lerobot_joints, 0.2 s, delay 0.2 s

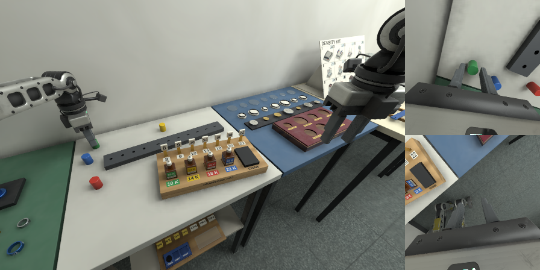R joints 127 66 -115 108 -74 94 39, 400 -322 1002, 0 0 -100, 0 -100 0, 40. L joints 90 36 -103 42 -80 82 -51, 588 377 857, 0 0 -100, -82 -57 0, 34. Torso joints 356. Base. Camera 126 -3 1240, 78 -3 -63, -4 -100 0
{"right_j1.pos": 126.8, "right_j2.pos": 66.0, "right_j3.pos": -115.4, "right_j4.pos": 107.8, "right_j5.pos": -74.0, "right_j6.pos": 94.1, "right_j7.pos": 38.8, "right_grip.pos": 37, "left_j1.pos": 89.9, "left_j2.pos": 36.1, "left_j3.pos": -102.7, "left_j4.pos": 41.6, "left_j5.pos": -80.2, "left_j6.pos": 81.7, "left_j7.pos": -50.7, "left_grip.pos": 31, "t1.pos": 355.6, "forward.pos": 0.0, "left.pos": 0.0, "turn_left.pos": 0.0}

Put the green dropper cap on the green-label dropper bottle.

{"right_j1.pos": 126.8, "right_j2.pos": 66.0, "right_j3.pos": -115.4, "right_j4.pos": 107.8, "right_j5.pos": -74.0, "right_j6.pos": 94.1, "right_j7.pos": 38.8, "right_grip.pos": 37, "left_j1.pos": 89.0, "left_j2.pos": 35.8, "left_j3.pos": -102.7, "left_j4.pos": 41.1, "left_j5.pos": -80.2, "left_j6.pos": 80.8, "left_j7.pos": -50.9, "left_grip.pos": 31, "t1.pos": 355.7, "forward.pos": -0.2, "left.pos": 0.0, "turn_left.pos": 0.0}
